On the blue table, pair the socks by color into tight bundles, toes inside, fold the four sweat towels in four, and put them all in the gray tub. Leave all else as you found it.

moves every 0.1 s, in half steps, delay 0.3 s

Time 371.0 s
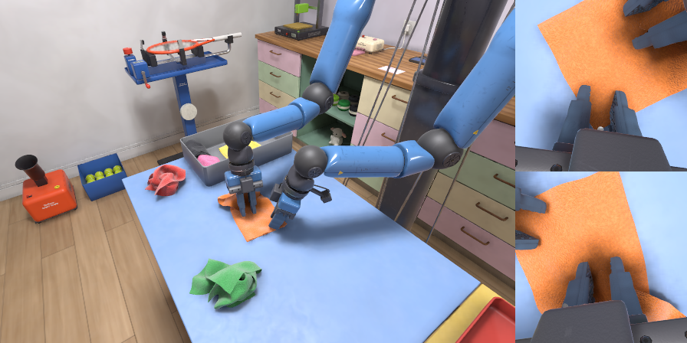C538 R491652393507597475405499470021e546594460 L509651383466594507519500598023e608598391

R500508500500500500497 L500508500500500500490
L501508501499500499496
R500506500500500500497 L501508501499500499495
R500508500 L500508500501500499500
R500508500501500499497 L501508499501500499497
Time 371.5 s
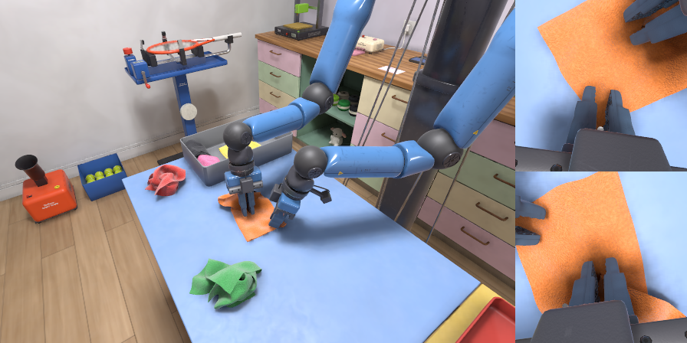C538 R490652393507597475405499470007e546594460 L509651383466594506519500598008e608598391

hold
hold
R501506501
L500510500
R500508500
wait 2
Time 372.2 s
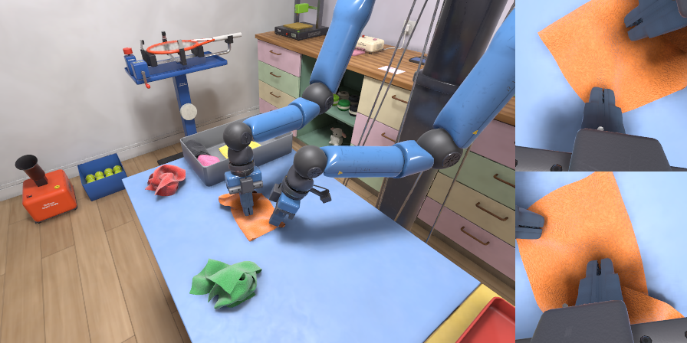C538 R490652393507597475405500470002e546594460 L509651383466594507519500598000e607598391

L501500499498500493508
L504496499498500487512
L503496497497500486500
L503494497495500485519
L504494499497500483500
L501496499498500484510
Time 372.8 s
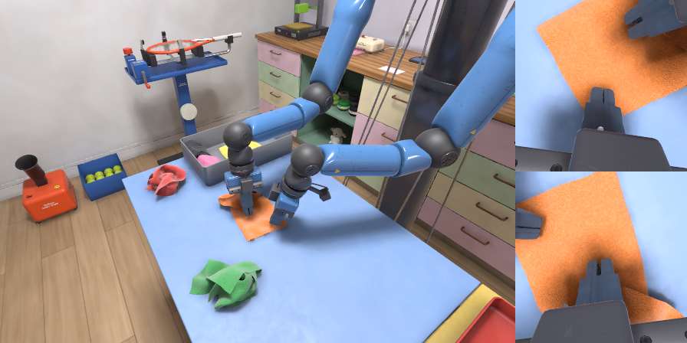C538 R490652393508597476405500470002e546594460 L509651383472596506519500598000e604597391

L501498499498500484500
L501498499497500486506
L501500499497500489500
L500498500498500490500
hold
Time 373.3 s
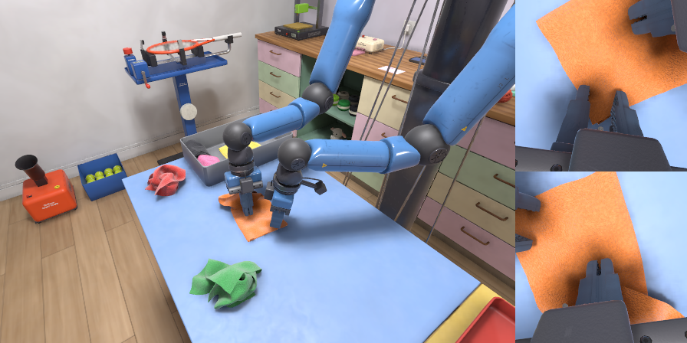C538 R490652393508597476405500470002e546594460 L510650383486599503519500598031e597594391

hold
hold
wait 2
L499502499
hold
hold
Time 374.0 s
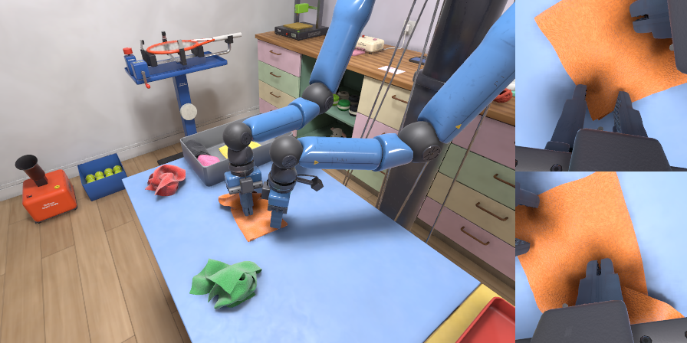C538 R490652393508597476405500470002e546594460 L510649383492600502519500598031e594593391

hold
L499502499494500500500
L499504499489500500500
L499504499489500500500
L500502500487498502500
L500502500486498500500
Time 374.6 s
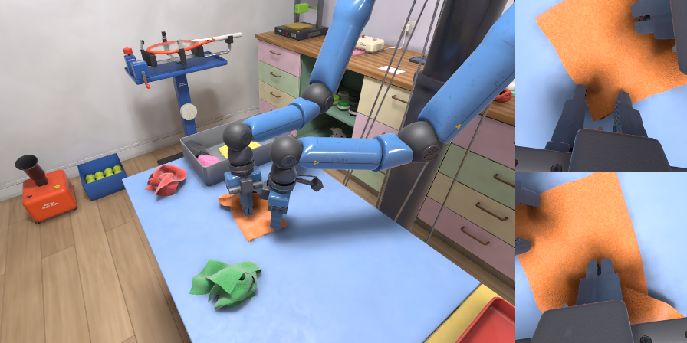C538 R490652393508597476405500470002e546594460 L510650382491600499519503598031e595593392

L499504499489500500500
L497502500494500500500
hold
hold
hold
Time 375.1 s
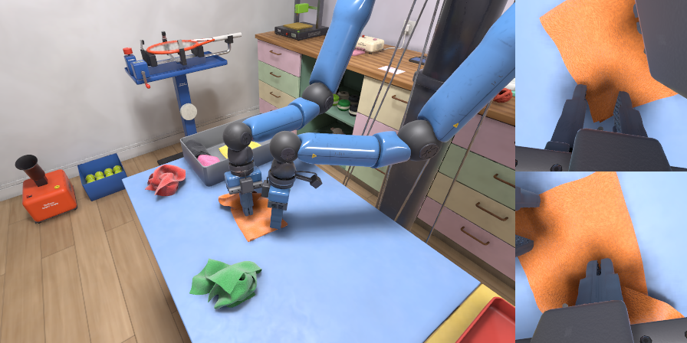C538 R490652393508597475405500470002e546594460 L510651382491599488518514597031e595593394

L499502499
L499504499
L500506500
L500506500
L500506500
L499506499500500500503
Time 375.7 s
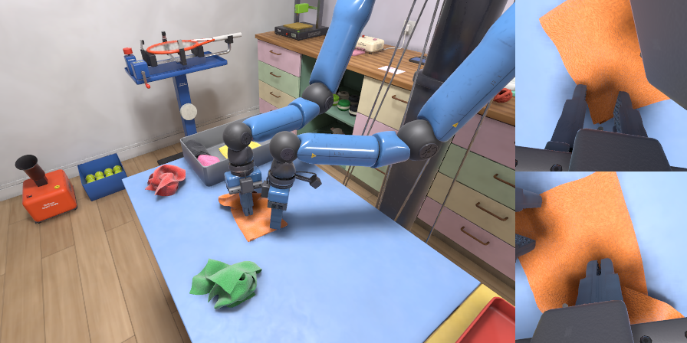C538 R490652393508597476405500470002e546594460 L510651382491599488518514597031e595593394

L500506500500500500503
L500504500500500500503
L499504499500500500496
hold
L500506500499500499488
hold
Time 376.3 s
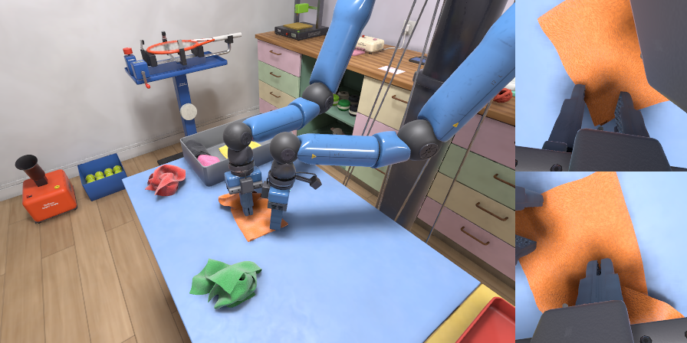C538 R490652393508597475405500470002e546594460 L510652382491599488518514597034e595593394

L499502499500500500494
L500504497
L500504497500500500495
hold
L500504500500500500497
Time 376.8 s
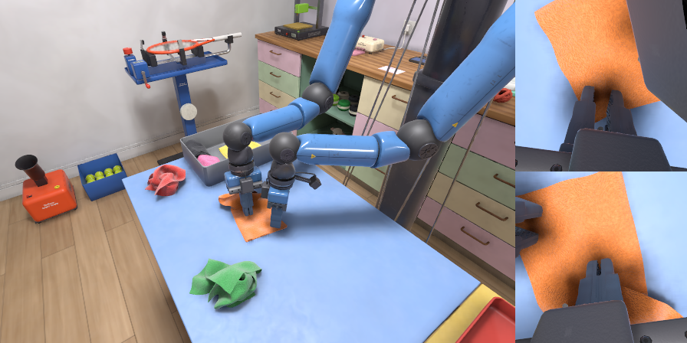C538 R490652393508597475405500470002e546594460 L510652382491599488518514597011e595593394

hold
L500504500500500500494
hold
hold
L500504497
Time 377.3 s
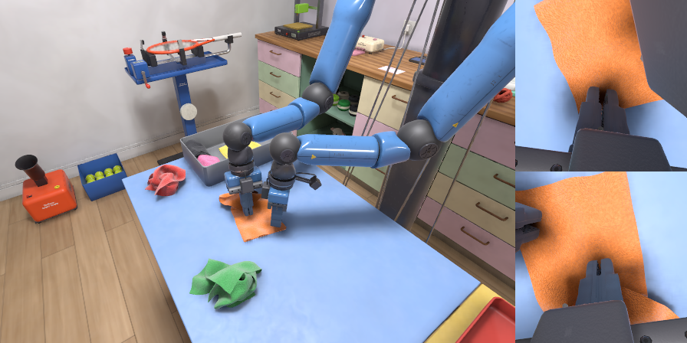C538 R490652393508597475405500470002e546594460 L510652383491599488518514597000e595593394

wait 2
L500496497503500497510
L501490496504500496513
L501488496506502494500
L501488499508504494515
L500492497507512496500
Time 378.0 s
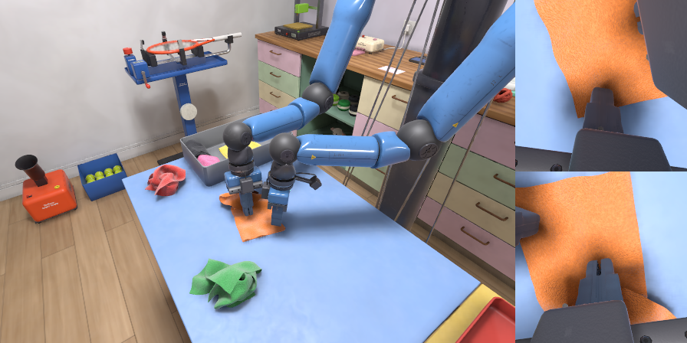C538 R490652393508597475405500470002e546594460 L510651382493599490518512598002e594593393

L499496496504522496505
L496498496503528494500
L494500494503532494504
L494500494506532494500
L496500496506530494504
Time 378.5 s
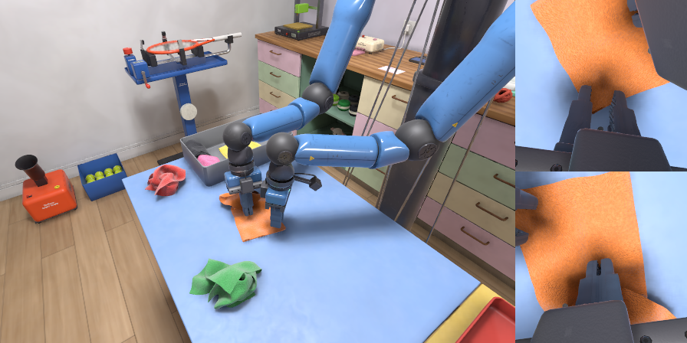C538 R490652393508597475405500470002e546594460 L510649381497600496537505593026e592592392

L496498496503522497500
L497500497501514499500
L499504499
L500506500500502500500
L499508501
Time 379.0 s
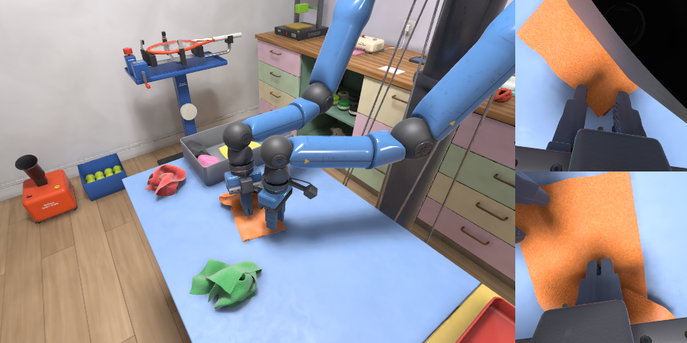C538 R490652393508597476405500470002e546594460 L509649380500600500556500583030e589590390

L499510501
L499508499
L499508499
hold
hold
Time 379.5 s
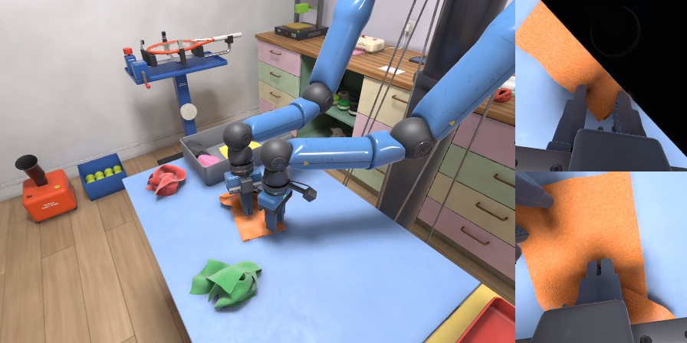C538 R490652393508597475405500470002e546594460 L509651380500600499556501583030e589590390

L500500500
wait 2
L499504499
L499506499
L500506500
L500508500
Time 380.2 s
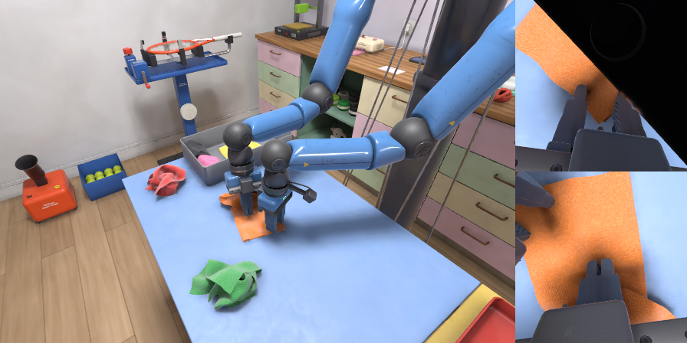C538 R490652393508597475405500470002e546594460 L509652380500600499556501583030e589590390

L500510500
hold
hold
L500508500500500500497
hold
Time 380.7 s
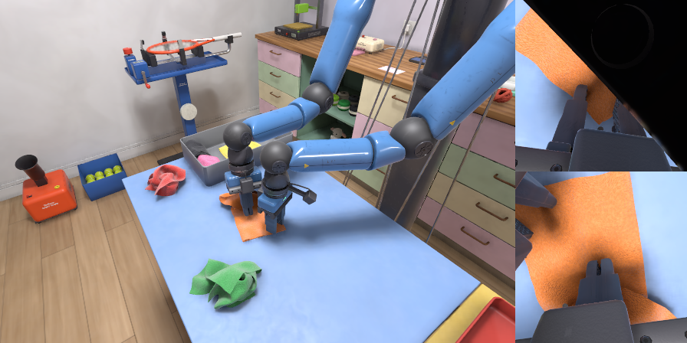C538 R490652393507597475405500470002e546594460 L509653380499600499556501583030e589590390

L500508500500500497492
hold
L500506500500500500493
hold
L500508500500500500495
hold
L501508499500500500496
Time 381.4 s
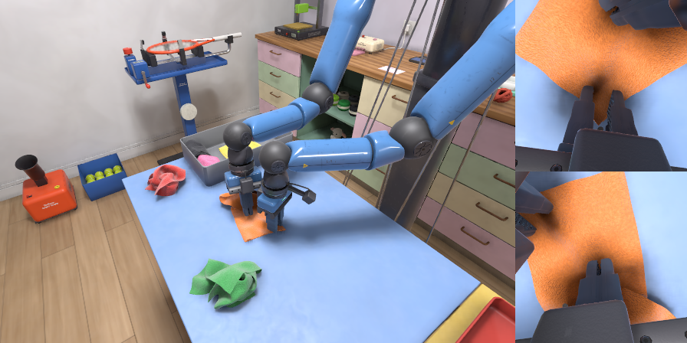C538 R490652393508597475405500470002e546594460 L509653380500600499556501583018e588590390

hold
L501508499501500499497
hold
L501508499499500499495
hold
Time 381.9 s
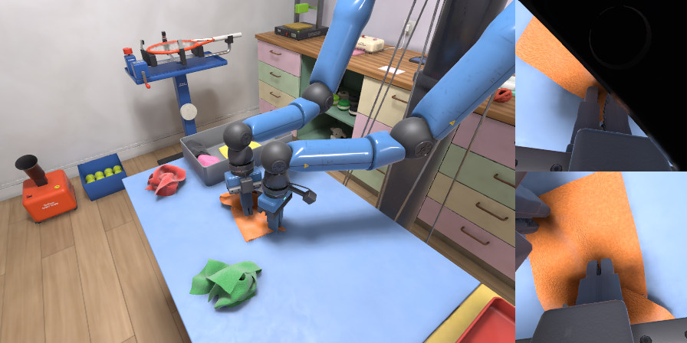C538 R490652393507597475405500470002e546594460 L509653380499600500556501583003e588590390

hold
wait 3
R501502501 L501502499503498500510
R500494503 L504492499504496504512
R497486506 L507484496506494508500
R497478509497502500500 L510476496509494511519
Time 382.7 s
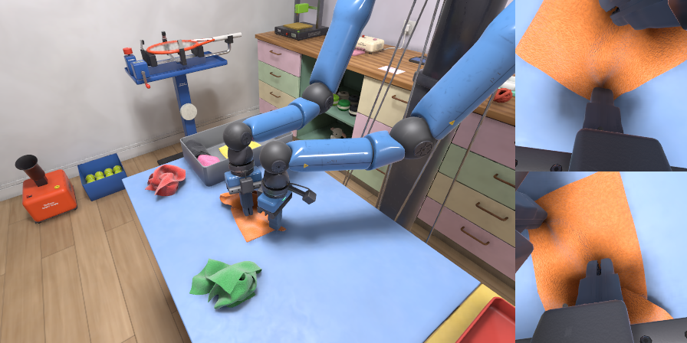C538 R491652393508597475405500470002e546594460 L509652380499600500556500583000e589590390

R500468511496506499500 L521470493512492517500
R500460517496512499500 L532466487512488522507
R499456521493518499500 L539466482515486525500
R500454523490522499500 L541468481516486527505
R498454520490522499500 L536472482513488527500
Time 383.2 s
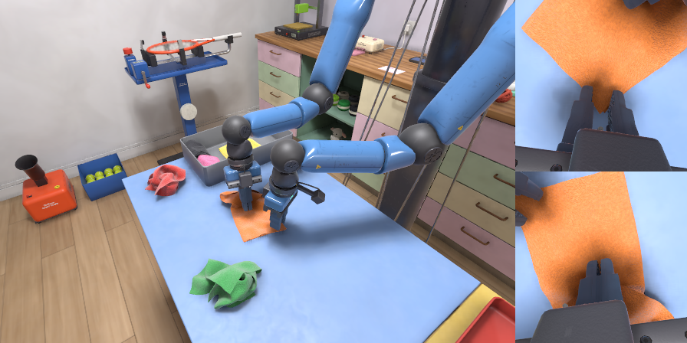C538 R490646395507596473404500473002e547595462 L513647379488599507550500586025e601596389

R498454520490520496500 L531474485513490527500
R496450518489518497500 L525476488512490525500
R497450517486520500500 L522478488510490527504
R496448516486520500500 L522478488510490527500
R496446516486520500500 L521480490509490525503
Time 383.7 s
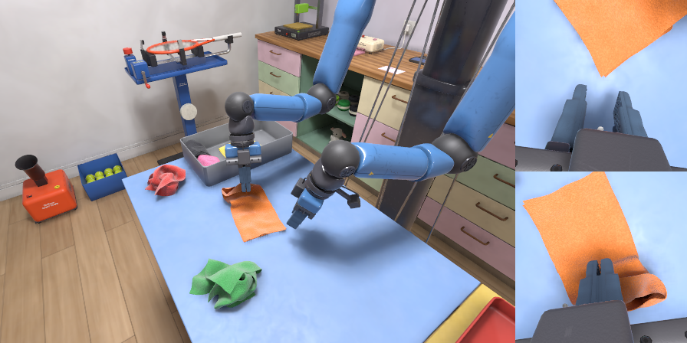C538 R489633401503593463400500493002e551598468 L523638374462591517540500592031e621602390

R497450514487520502500 L520482491508490524500
R497454511489518500500 L517484491507492521500
R496462510489514500500 L514486494507494518500
R497470509492510500500 L510490496506494514500
R499484504494506500500 L506494497
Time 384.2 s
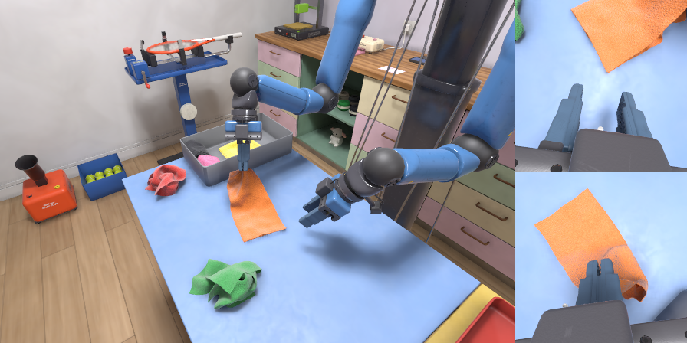C538 R488617406493587451401500514002e554599472 L529632371438576520530500595038e635603395

L501498499500500503503
R500500500
hold
hold
hold
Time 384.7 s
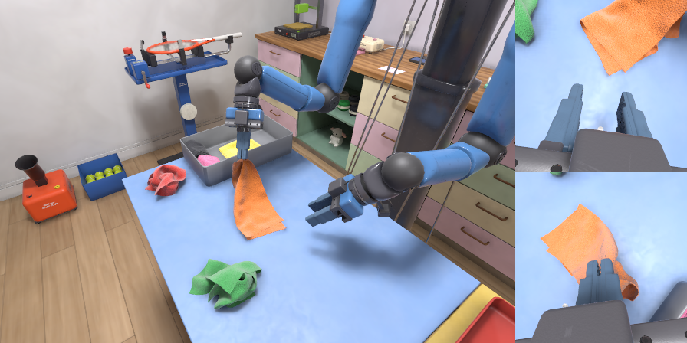C538 R488613407490584447402500519002e555600473 L530630370432571520528500596038e638603397

hold
hold
hold
L501500501
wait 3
R506486500496504501500
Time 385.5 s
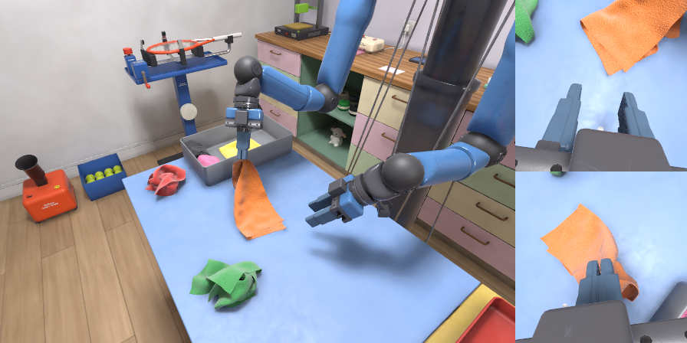C538 R488613407490584447402500519002e555600473 L530631370432571520528500596041e639603398

R510472501492508503500
R514462503489510503500
R516456501486512503500
R517452500485512505500
R517452500483512506500 L500498500
R514452497483512506500
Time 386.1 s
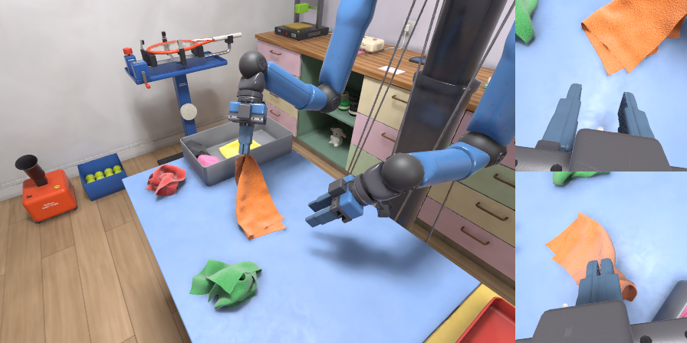C538 R490606407485580443403500525002e558601475 L530631370432571520528500596041e639603398

R511454494485512505500
R510454490485512505500
R508454486486512506500
R508454480485514507500
R507454476485514507500
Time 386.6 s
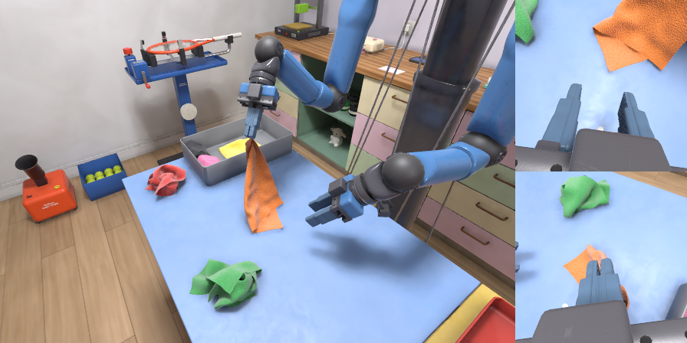C538 R494593406474570433407500536002e563602478 L531630370432571520528500596041e639603398

R507456476487512507500
R507458476487512507500
R505464480489510506500
R504472484490508504500
R503484491
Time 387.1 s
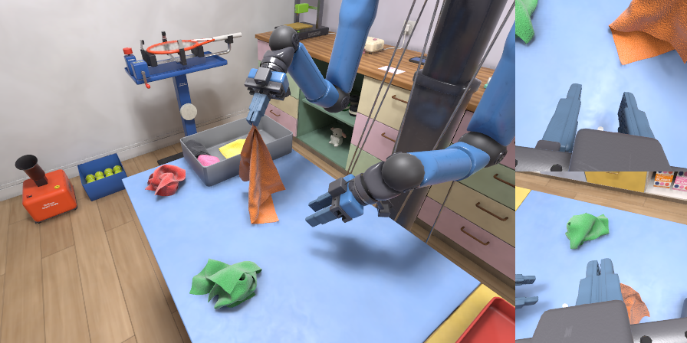C538 R496580399460557429413500549002e565602477 L530630370432571520528500596041e639603398

hold
hold
hold
hold
hold
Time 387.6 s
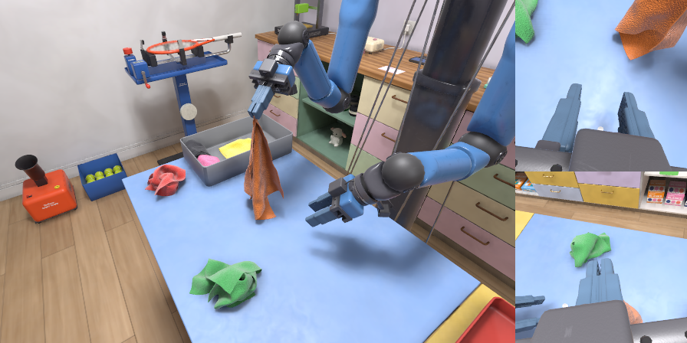C538 R497576397456553428415500552002e565602476 L530630370432571520528500596041e639603398

hold
hold
hold
hold
hold
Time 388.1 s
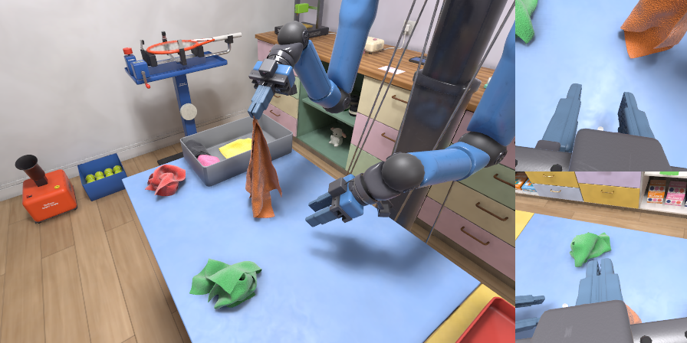C538 R497576397456553428415500552002e565602476 L530630370432571520528500596041e639603398

hold
hold
hold
hold
hold
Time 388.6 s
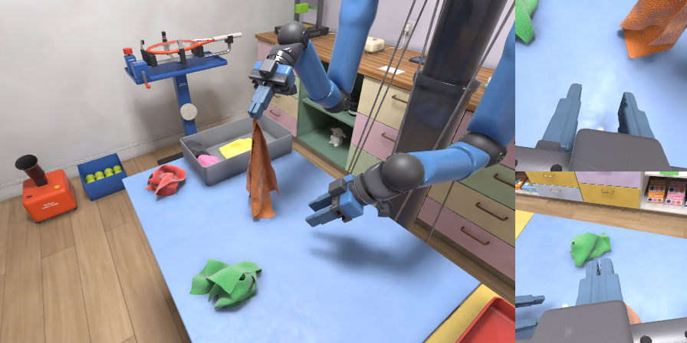C538 R497576397456553428415500552002e565602476 L530630370432571520528500596041e639603398

hold
hold
hold
hold
hold
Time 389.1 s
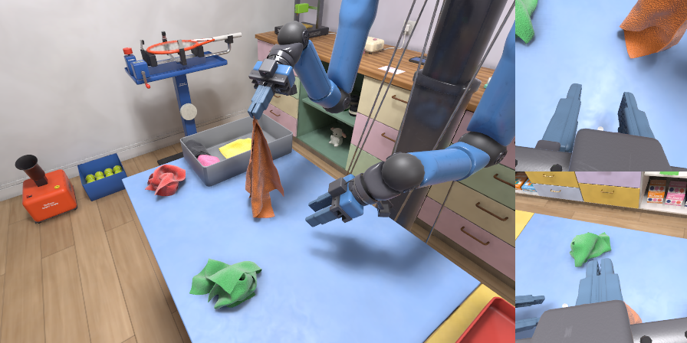C538 R497576397456553428415500552002e565602476 L530630370432571520528500596041e639603398

hold
hold
hold
hold
hold
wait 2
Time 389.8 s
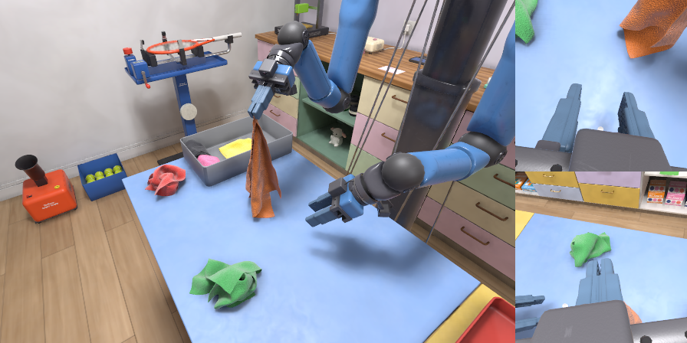C538 R497576397456553428415500552002e565602476 L530630370432571520528500596041e639603398

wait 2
L496500504503506503497
L493498510504514507500
L490496513507520510500
L489498514509522511500
L488498516509524514500
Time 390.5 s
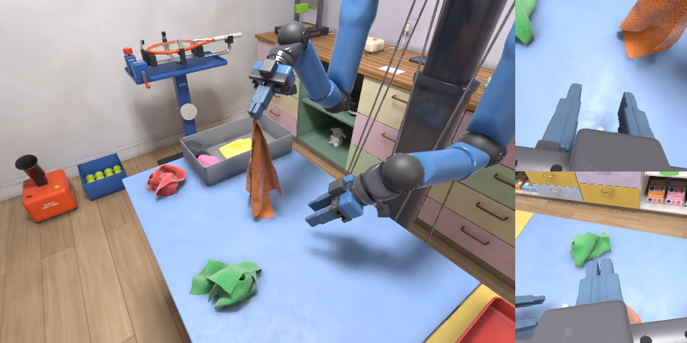C538 R497576397456553428415500552002e565602476 L530630371432569525533499594041e638603397

L486498517510528515500
L486498517512528514500
L485496516512528514497
L483498520510528515500
L483498520509528514500
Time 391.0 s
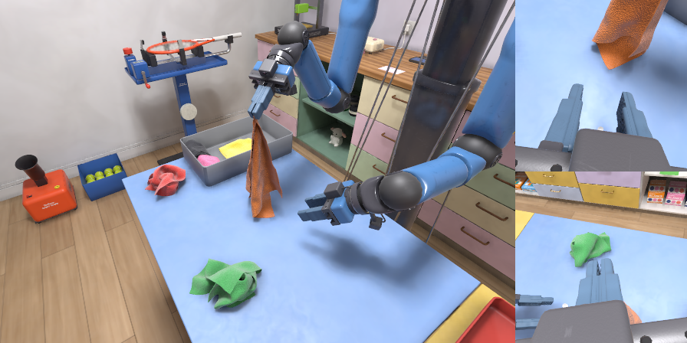C538 R497576397456553428415500552002e565602476 L526630375432558545553496585038e631603393

L485496522509526514500
L485496522507524513497
L483498523507520510500
L483498523507516507500
L484500526506514506500
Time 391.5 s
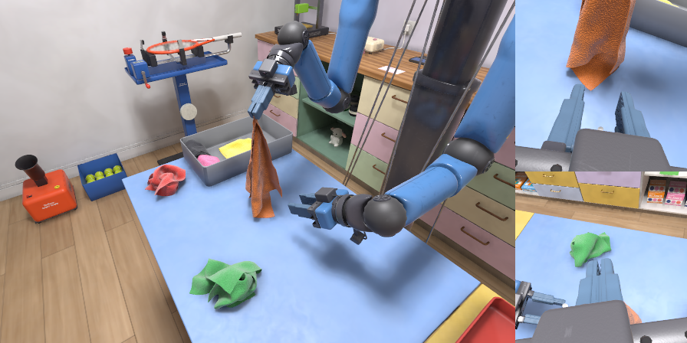C538 R497576397456553428415500552002e565602476 L521629381441543568575499566032e622601386

L484504526506510506500
L482508530504508504500
L481510534504508504497
L481514534503506503500
L481514531503504503500
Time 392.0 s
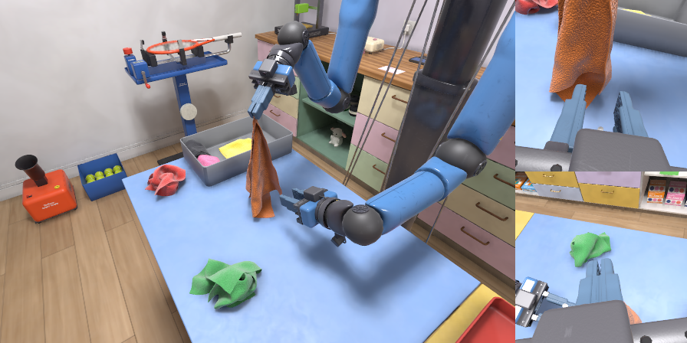C538 R497576397456553428415500552002e565602476 L517630388447535577582500557032e615600384

L485512527504504501500
L489510520503504500500
L495504511
hold
hold
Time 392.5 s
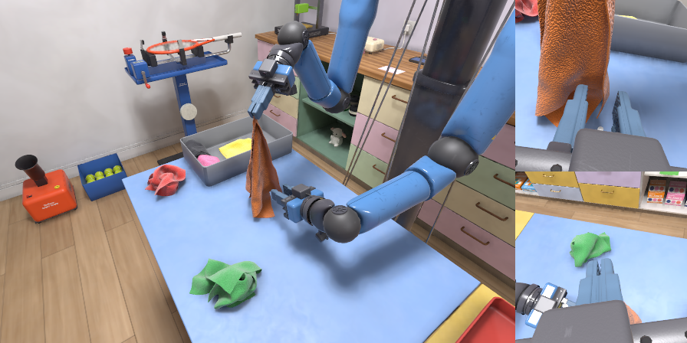C538 R497576397456553428415500552002e565602476 L512634397451531581586499552029e611599384

L500500500500500500471
hold
L500498500
hold
hold
hold
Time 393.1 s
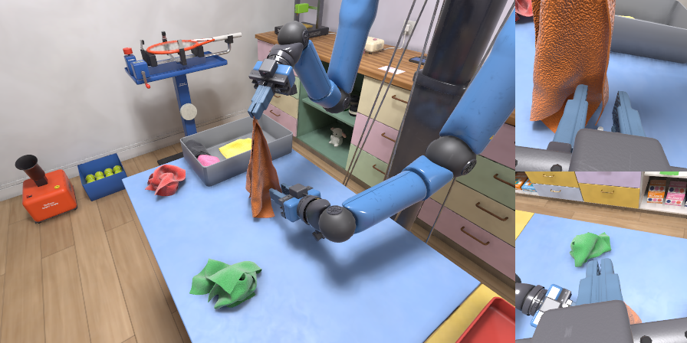C538 R497576397456553428415500552002e565602476 L511634397451531582586500551025e610598384

hold
hold
hold
hold
hold
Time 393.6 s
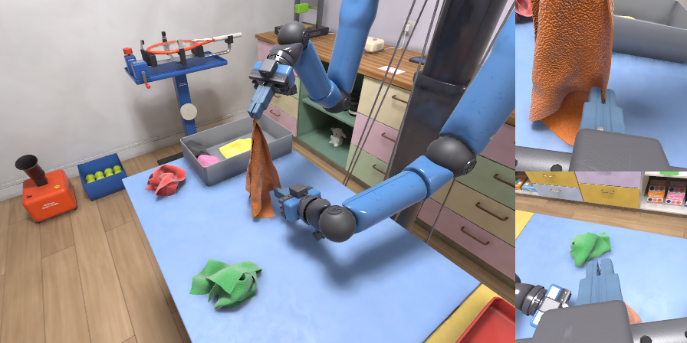C538 R497576397456553428415500552002e565602476 L511634397451531582586500551002e610598384

R500500503497504497500 L503494494496498501500
R499502504494510492500 L507490487490496502500
R497502506491512489500 L510488484487494502500
R499500507491512489500 L511488483484494502500
R497502509490514487500 L511486480482494502500
R497504509488516486500 L511484477482494502500
R497504509488516486500 L512482476482492502500
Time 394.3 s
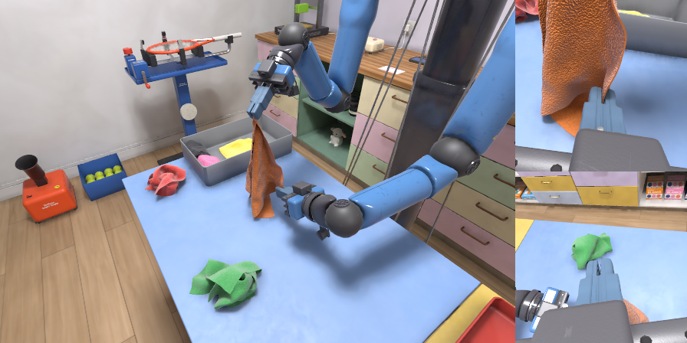C538 R496576399454553429420511559002e566602477 L514631393447540575583507555002e615600385

R497502509490518485500 L515482476482492502500
R496502510488518483500 L514482474479492502500
R496502510487518485500 L514480474479492502500
R496502510487520485500 L512480476479492502500
R496504510487520482500 L512480476477492503500
